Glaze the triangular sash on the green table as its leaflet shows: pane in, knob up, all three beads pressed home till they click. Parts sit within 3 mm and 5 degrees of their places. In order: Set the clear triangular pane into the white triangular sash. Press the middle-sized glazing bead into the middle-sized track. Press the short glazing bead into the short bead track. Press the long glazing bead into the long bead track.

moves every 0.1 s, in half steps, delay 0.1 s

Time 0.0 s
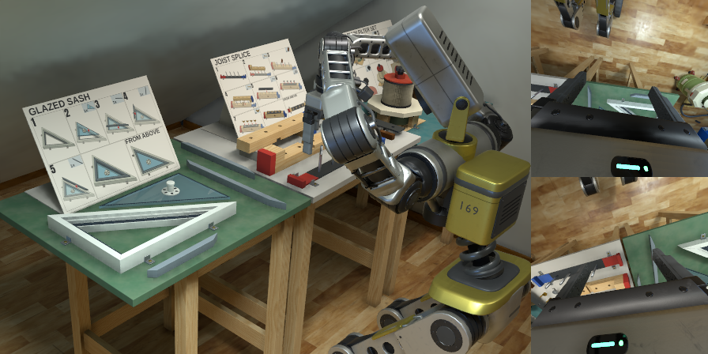C527 R552666664500600500431500428110e617623695 L541650590500600500431500428110e542614520

hold
B500500502
B500500508
B500500517
B500500525
B500500533
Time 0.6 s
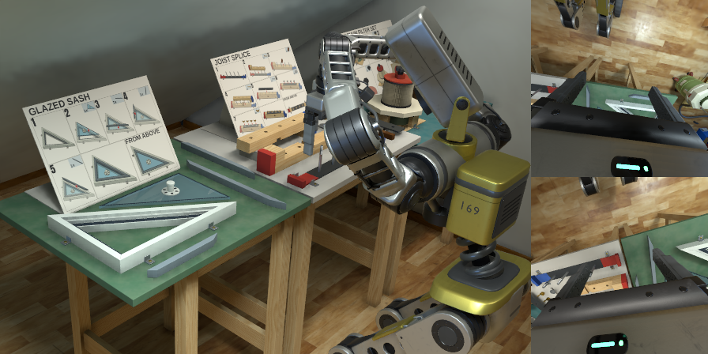C527 R551666662500600500432500426110e614623695 L541650588500600500432500426110e544614518

L500500498 B500500541
R498500498 B500500548
B500500555
B500500561
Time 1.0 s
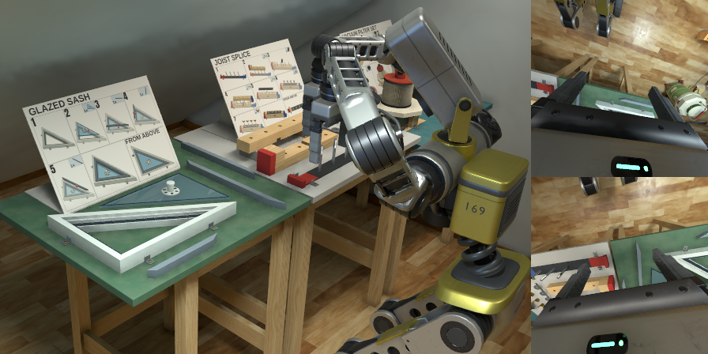C527 R543666653500600500442500419110e602623692 L543650577500600500442500419110e554614509

B501500566
B501500571
B500500575
B500500578
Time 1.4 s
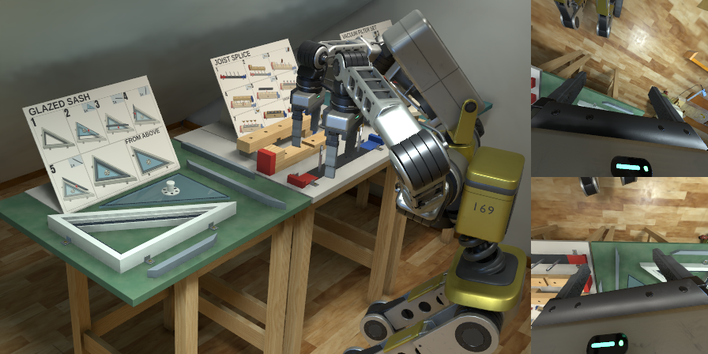C527 R534666638500600500456500410110e584623686 L547650564500600500456500410110e572614496

B500500581
L500500500 B500500582
B500500583
B500500583
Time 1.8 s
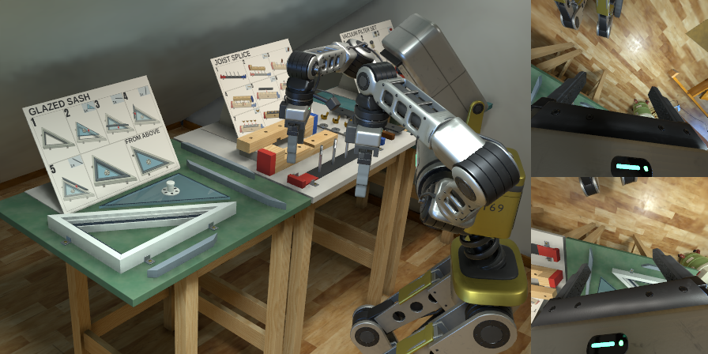C527 R526666612500600500482500402110e563623673 L558650544500600500482500402110e598614486

B501500582
B501500579
B500500576
B500500573
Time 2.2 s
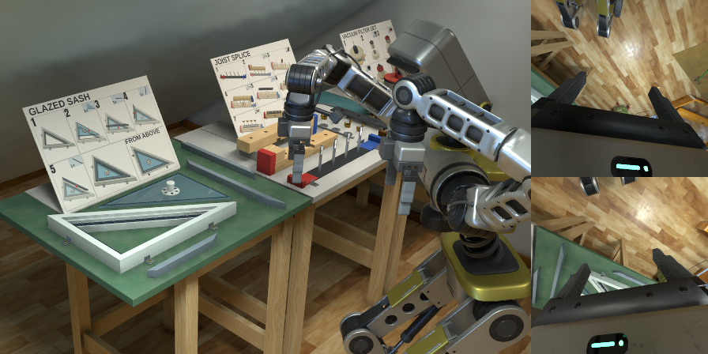C527 R525666587500600500507500400110e546623655 L573650529500600500507500400110e626614483

B500500569
B500500564
B500500558
B500500551
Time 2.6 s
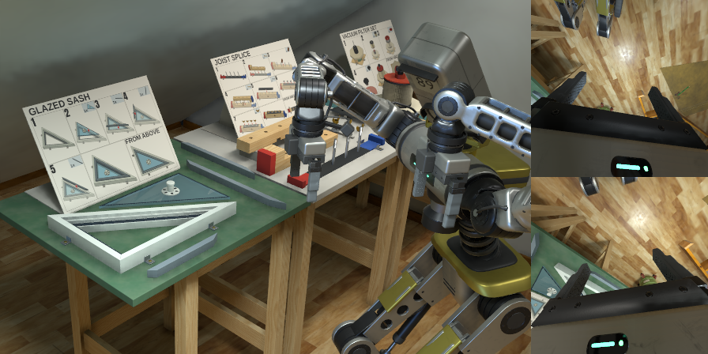C527 R529666568500600500525500403110e535623637 L587650520500600500525500403110e649614485

B500500544
B500500537
B500500529
R500500502 L498500500 B501500521
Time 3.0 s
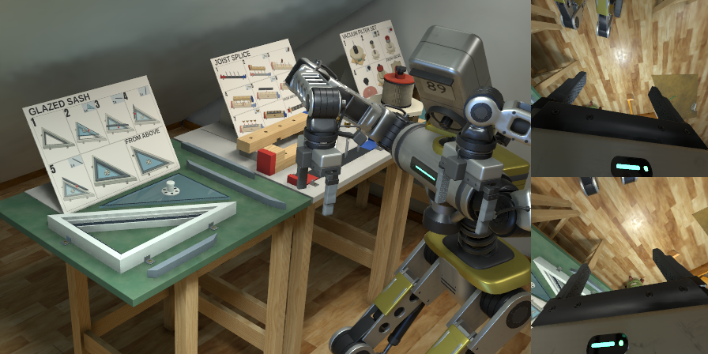C527 R535666553500600500540500409110e531623624 L599650515500600500540500408110e664614490

B501500513
R498500502 L498500502
B506500496
B516500488
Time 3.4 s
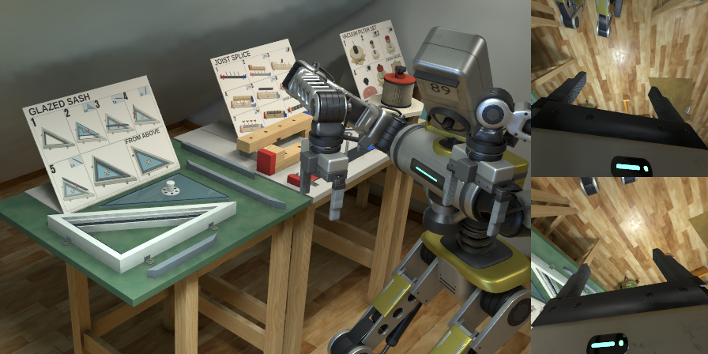C527 R536666549500600500544500410110e529623620 L602650513500600500544500410110e669614491

B529500481
B539499475
B548498469
L496500500 B555498463
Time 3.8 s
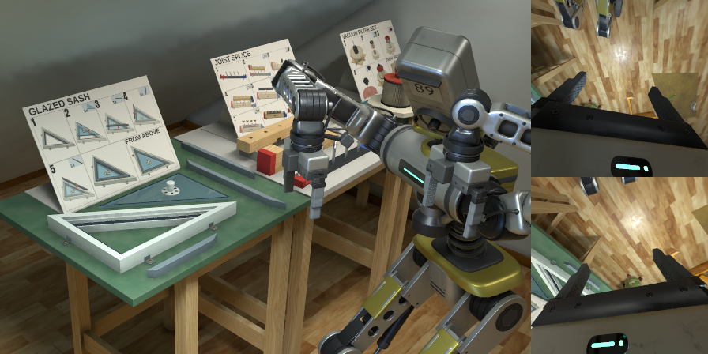C527 R524666549500600500540500408110e521623621 L588650510500600500540500408110e653614485

B561498459
B564498457
B566497456
R500500502 B566497456
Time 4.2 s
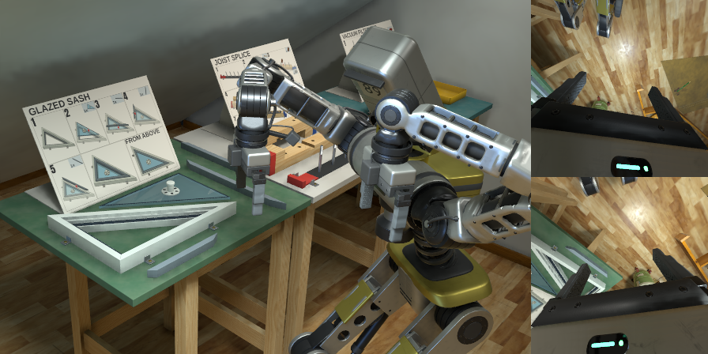C527 R495666552500600500528500404110e501623623 L554650505500600500528500404110e616613472

B564497457
B560498460
B554498464
L502500500 B546499469
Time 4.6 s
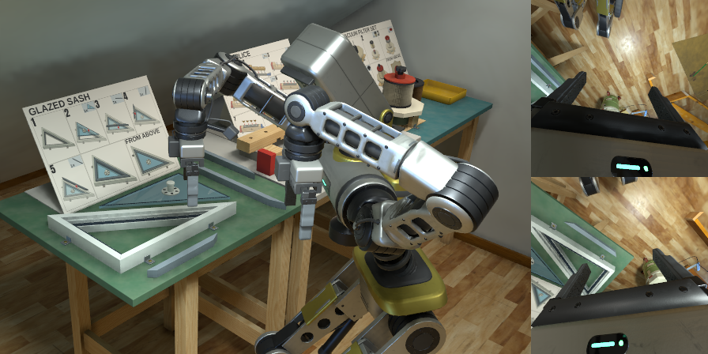C527 R465666559500600500516500401110e479623629 L517650505500600500516500401110e574613464

B537499475
B527500482
R502498498 B516500490
hold
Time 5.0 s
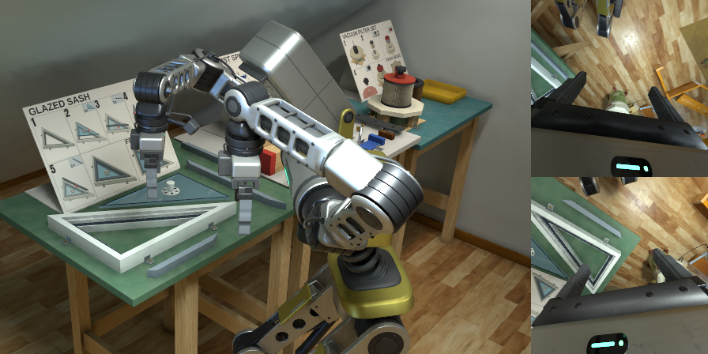C527 R447666564500600500508500400110e467623633 L495650507500600500508500400110e548613461

hold
hold
L500500500
hold
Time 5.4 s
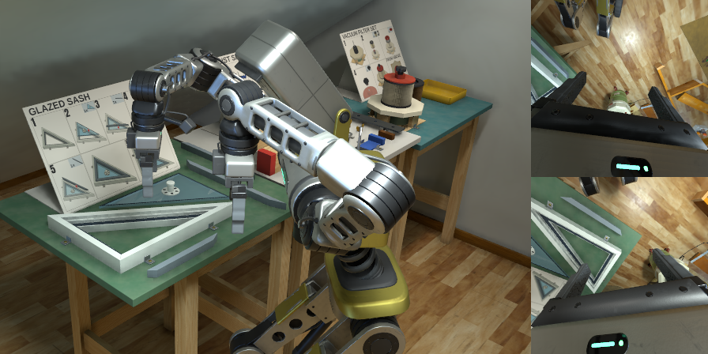C527 R446666565500600500507500400110e466623633 L494650507500600500507500400110e546613461

hold
R499502508
R500506518500502500500
R500516546500508500500
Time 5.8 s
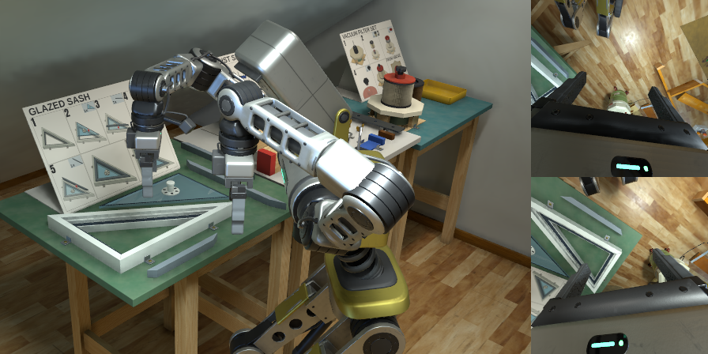C527 R446666565500600500507500400110e466623634 L494650507500600500507500400110e546614461

R499526576500512500460
R498536600500516500460
R497544614500520500460e524524607
R498550622500522498500e534530610
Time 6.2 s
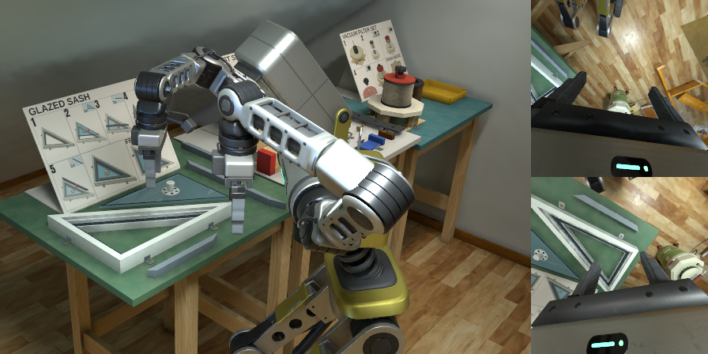C527 R445672580500600500499500400070e467626649 L493650507500600500507500400110e546614461

R498552622500522500500e540536606
R498554622500522500500e547542599
R498552622502522498500e553544592
R500552621502520498500e560546584
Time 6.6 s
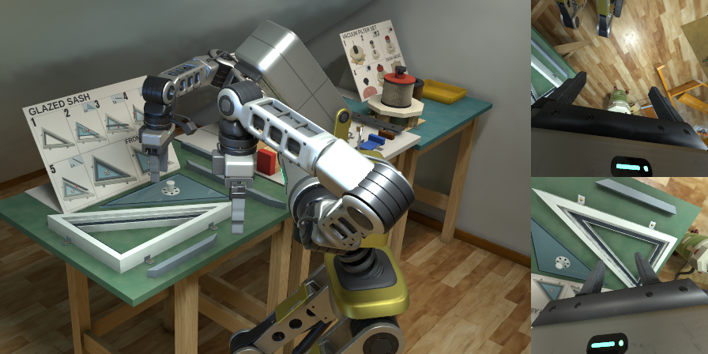C527 R445684610500600499480499402052e476634672 L493650507500600500507500400110e546614461

R498552620502520500500
R498552622500522500500
R498552622500522500500
R498550622502522500500
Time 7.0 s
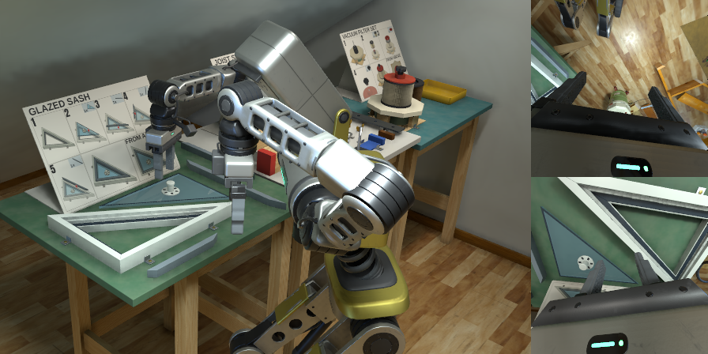C527 R444696636500600499465499406052e490645689 L493650507500600500507500400110e546614461

R498548618502520500500
R500540606502518500500
R499530588502514500500
R499518556500508500500
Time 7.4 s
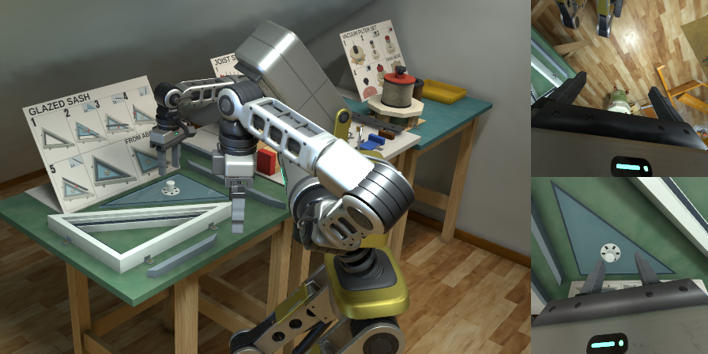C527 R444705661500600500452500412052e504654698 L494650507500600500507500400110e546614461

R497508528500504500500
R499502510
hold
R500500500
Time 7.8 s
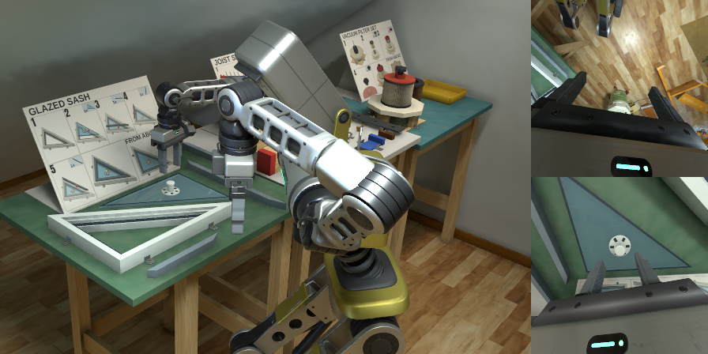C527 R444707667500600500449500414052e508656700 L493650507500600500507500400110e546614461

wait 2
R500506500
R498514500
R498534500
R498552498
